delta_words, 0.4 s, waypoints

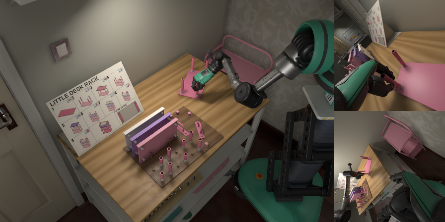R 775 897 1157, -86 13 -50, -26 72 64, 96, tips 15 -12 123, 21 106 124, 4 106 125, -13 107 122, -28 104 102. L 161 1078 1159, -9 100 1, 91 8 40, 5, tips 14 -36 124, 26 -56 125, 6 -55 124, -10 -43 56, -22 -42 51. Base. Camera 1152, -1 74 68, 100 1 0

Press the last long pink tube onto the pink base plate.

R left 2 away 1 tipaway 0t500500500 L up 7 tipaway 0 close 5t506473488i495517492m500508496r500500499l501501501 B500500500
